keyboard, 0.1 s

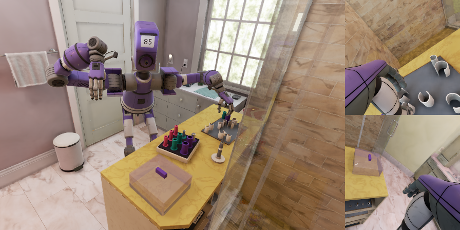R -314 332 807, 0 100 0, 17 0 -99, 96, tips 15 -12 123, 21 106 124, 4 106 125, -13 107 122. L 382 509 1054, 0 100 0, -80 0 60, 41, tips 15 -19 124, 24 -75 125, 6 -75 125, -10 -40 66. Base. Camera 621, 4 47 88, 100 -8 0

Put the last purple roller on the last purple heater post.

L> d14 f4 w16 q1
